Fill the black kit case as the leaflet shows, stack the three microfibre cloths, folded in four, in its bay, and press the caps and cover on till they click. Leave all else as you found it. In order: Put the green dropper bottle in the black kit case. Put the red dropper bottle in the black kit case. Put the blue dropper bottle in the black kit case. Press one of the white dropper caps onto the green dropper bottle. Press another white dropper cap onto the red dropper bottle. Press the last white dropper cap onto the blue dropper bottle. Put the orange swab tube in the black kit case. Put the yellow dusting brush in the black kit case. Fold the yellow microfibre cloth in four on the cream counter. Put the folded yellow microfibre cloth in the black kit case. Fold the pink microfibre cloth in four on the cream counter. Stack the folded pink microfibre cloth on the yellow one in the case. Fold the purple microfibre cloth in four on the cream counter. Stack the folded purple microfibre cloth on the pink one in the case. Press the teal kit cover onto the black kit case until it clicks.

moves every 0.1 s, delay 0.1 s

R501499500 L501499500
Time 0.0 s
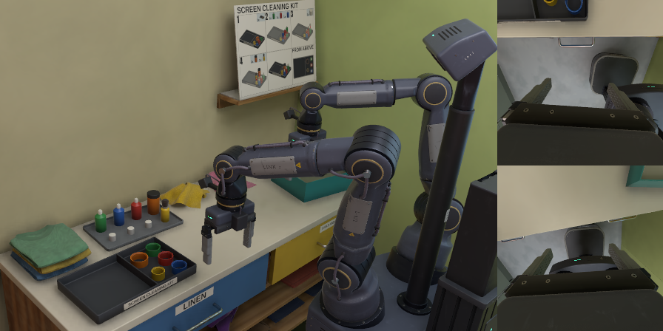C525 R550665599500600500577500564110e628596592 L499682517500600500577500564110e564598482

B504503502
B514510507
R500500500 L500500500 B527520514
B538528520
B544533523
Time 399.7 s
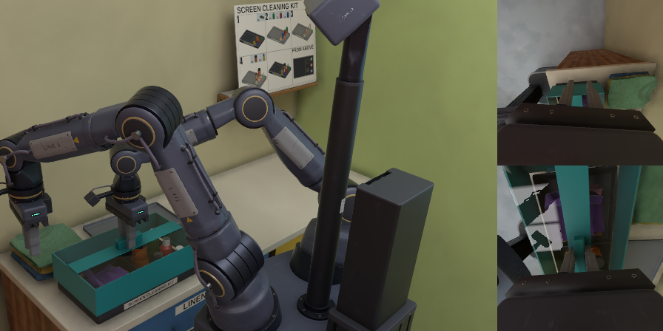C525 R437688531500600500428500570018e508600549 L394671495500600500442500581024e462582468

R502503500
R502503500
R501502500
R501502500
R501502500
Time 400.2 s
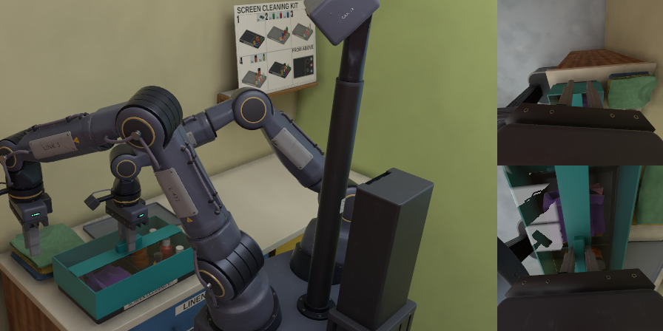C525 R437690531500600500428500570018e507601549 L394671495500600500442500581024e462582468

R502501500
R502501500
hold
R501500500
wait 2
R501501500
R502502500
R502503500
R502504500
R502505500
R502506500
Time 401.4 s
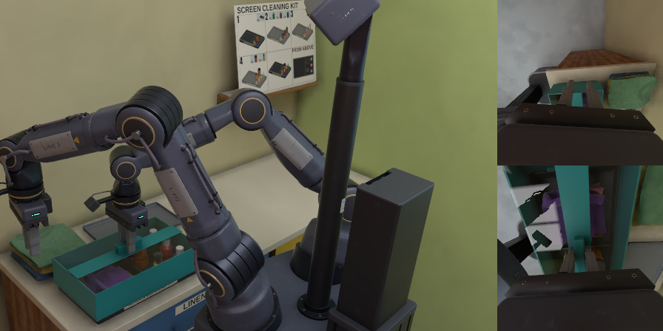C525 R437691531500600500428500570018e507601549 L394671495500600500442500581024e462581469

hold
hold
R502507500
R502508500
R502509500
R502510500
R502511500
R502512500
hold
hold
R502513500
R502514500
R502515500
R502516500
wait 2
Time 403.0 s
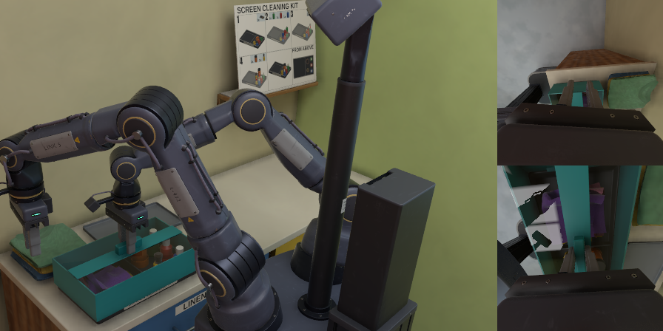C525 R437691531500600500428500570018e507602549 L394670495500600500442500581024e462582469

hold
R502513500
R502511500
R502507500
R502504500
R502501500
R502499500
R502497500
R502496500
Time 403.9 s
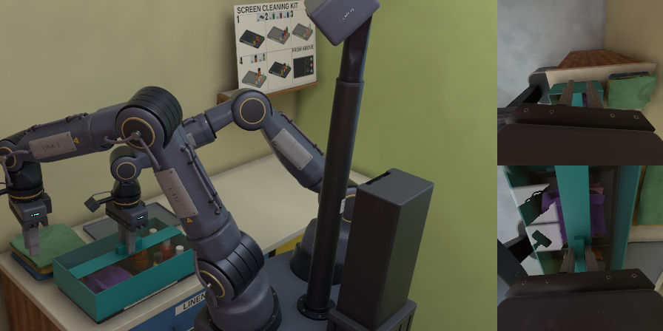C525 R437691531500600500428500570018e507601549 L394670495500600500442500581024e462582468

R501495500
hold
R501494500
R501493500
hold
R502495500
hold
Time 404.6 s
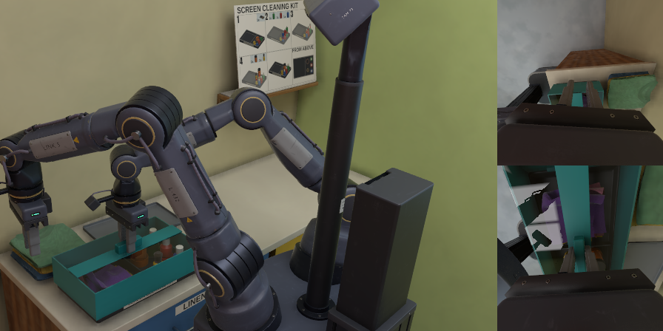C525 R437691531499600500428500570018e507601549 L394670495500600500442500581024e462581468

hold
R501497500
R501498500
R502499500
hold
R502498500
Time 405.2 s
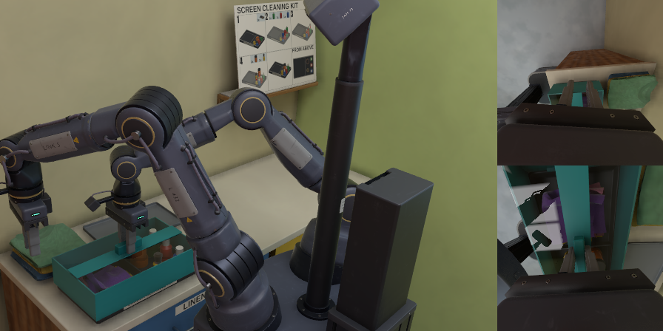C525 R437691531500600500428500570018e507601549 L394670495500600500442500581024e462581468

R501499500500500500514
hold
hold
hold
hold
hold
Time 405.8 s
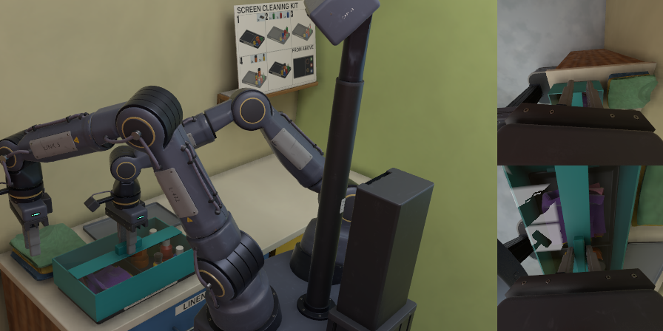C525 R437691531499600500428500570032e507601549 L394670495500600500442500581024e462581468

R502500500500500500512
hold
hold
R502499500
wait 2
R501497500
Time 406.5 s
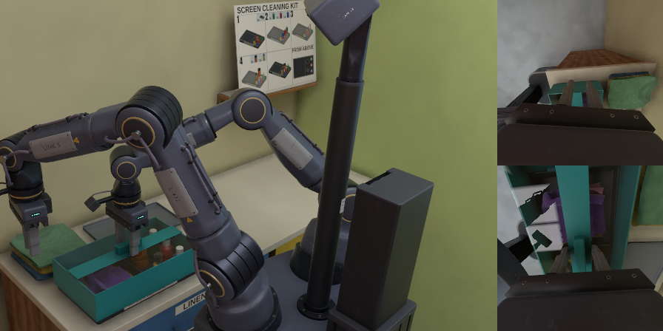C525 R437691531500600500428500570044e507601549 L394671495500600500442500581024e462582468

R501494500
R502490500
R502483500
R502475501
R505468502
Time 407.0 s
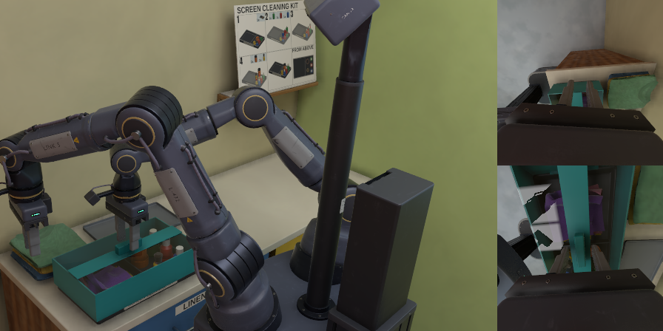C525 R437684531500600500428500570044e509599549 L394671495500600500442500581024e462582468

R509466505
R514467508
R518468511
R521472513
R523475514
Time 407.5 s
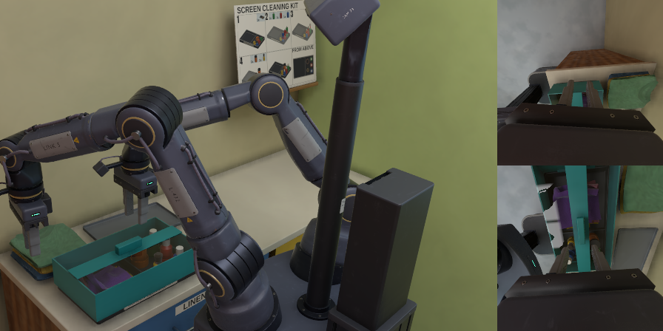C525 R444668536499600500428500570044e519590553 L394670495500600500442500581024e462582468

R525479516
R526481517
R527484518
R524488516
R519492512
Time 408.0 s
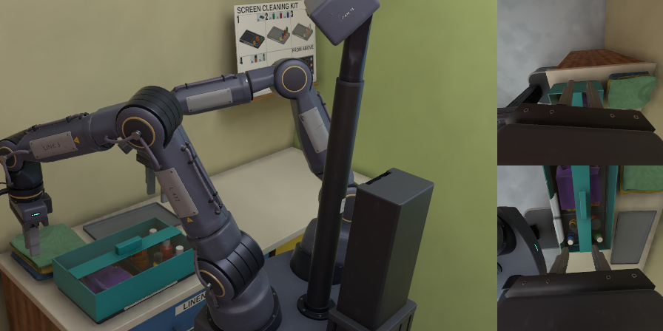C525 R456659544499600500428500570044e532583559 L394670495500600500442500581024e462582469

R512496507
R506498503
R503499501
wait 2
R503499501500500500540 L501497499500500500540
R504498502500500500540 L501495498500500500540
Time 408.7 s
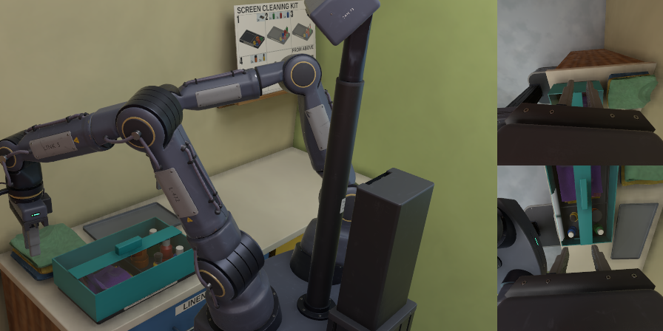C525 R459658546500600500428500570044e535582560 L394670495500600500442500581024e462582468

R506497504500500500540 L501491496500500500540
R509496505500500500540 L501487495500500500540
R511495507500500500540 L501483493500500500540
R512495508500500500540 L501482493500500500540
R512495508500500500531 L500482493500500500540
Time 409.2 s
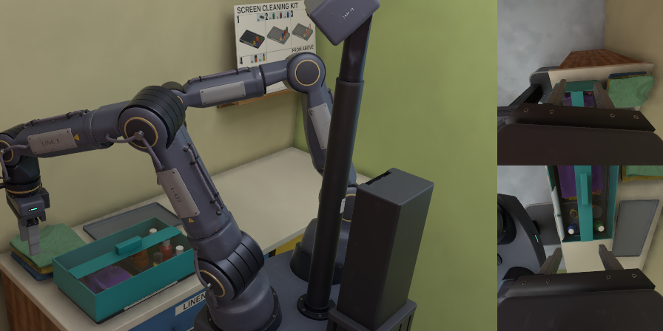C525 R463656549500600500428500570084e539580562 L394665492501600500442500581067e464581466

R510496506 L500485494500500500535
R508497505 L501489495
R505498503 L501493497
hold
R502499500
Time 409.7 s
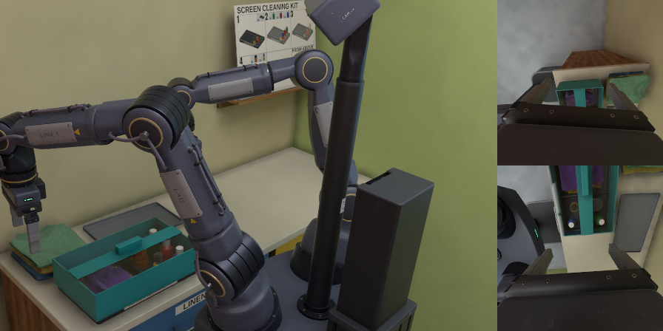C525 R466655552500600500428500570110e542579563 L394659490501600500442500581110e465580465

hold
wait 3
L503499501
hold
hold
hold
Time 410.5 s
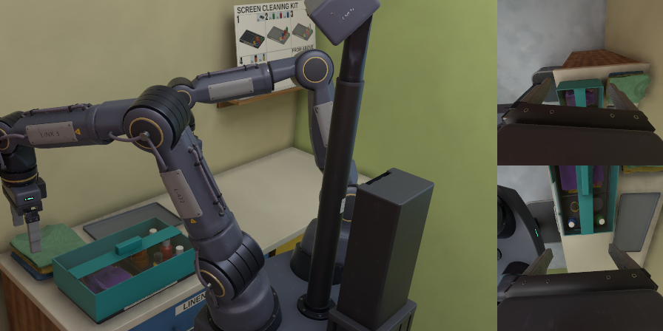C525 R466655552500600500428500570110e542579563 L394659490501600500442500581110e465580465

hold
hold
hold
hold
hold
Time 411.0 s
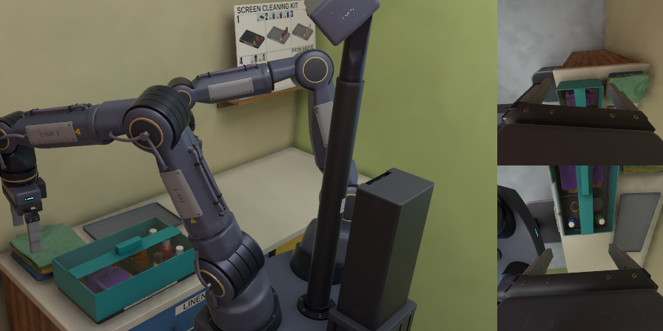C525 R466655552500600500428500570110e542579563 L394659490501600500442500581110e465580465

hold
hold
hold
hold
hold
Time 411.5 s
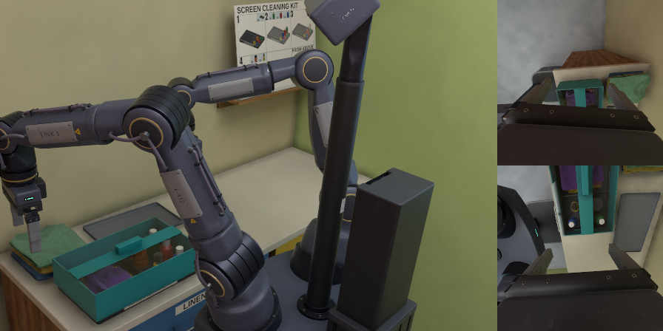C525 R466655552500600500428500570110e542579563 L394659490501600500442500581110e465580465

done
